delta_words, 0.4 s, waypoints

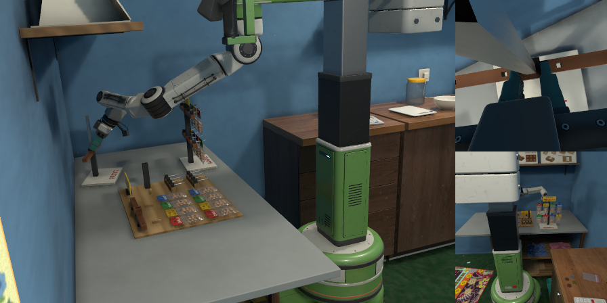R -612 511 1861, -60 80 -3, -5 0 100, 25. Base. Camera 1459, -2 29 96, 100 6 0

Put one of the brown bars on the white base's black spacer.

R left 1 near 1 tipaway 0 open 14 B500500500
